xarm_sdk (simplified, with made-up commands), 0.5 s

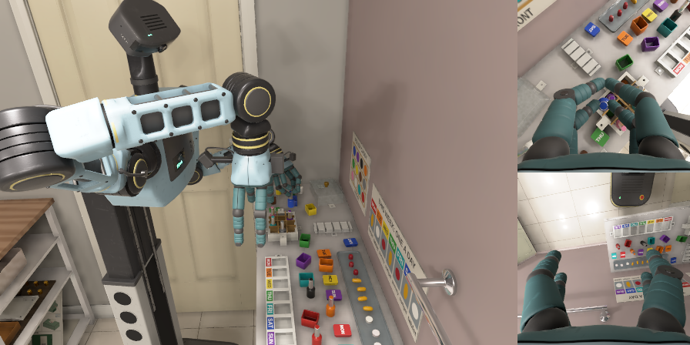R 364 -304 456, 0 0 -100, 0 100 0, 112, tips 19 -66 131, 19 66 131, -19 66 131, -19 -66 131. L 393 301 150, 46 -35 -81, -61 -79 -1, 0, tips 18 8 130, 19 -5 130, -19 -13 131, -19 13 131. Base. Camera 468 -841 831, -15 87 -46, 99 14 -5
right.set_servo_cartesian([364.0, -304.4, 456.0, 179.9, -0.1, 179.9])
right.set_gripper_position(850)
right.move_thumb(18.6, -65.9, 131.2)
right.move_index(18.6, 65.7, 131.2)
right.move_middle(-18.6, 65.7, 131.2)
right.move_ring(-18.6, -65.7, 131.2)
left.set_servo_cartesian([393.4, 301.3, 149.8, -179.5, -35.4, -37.8])
left.set_gripper_position(0)
left.move_thumb(18.5, 8.2, 130.1)
left.move_index(18.6, -5.1, 130.3)
left.move_middle(-18.6, -12.7, 131.4)
left.move_ring(-18.6, 12.5, 131.3)
base.move(0.0, 0.0, 0.0)

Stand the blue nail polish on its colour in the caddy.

right.set_servo_cartesian([364.6, -304.6, 455.8, 179.9, -0.1, 179.9])
left.set_servo_cartesian([386.4, 310.2, 119.4, -179.5, -35.1, -37.7])
left.move_thumb(18.5, 6.0, 129.5)
left.move_index(18.6, -1.3, 128.7)
left.move_middle(-18.6, -6.1, 128.5)
left.move_ring(-18.6, 6.0, 128.5)
base.move(0.2, 0.0, 0.0)
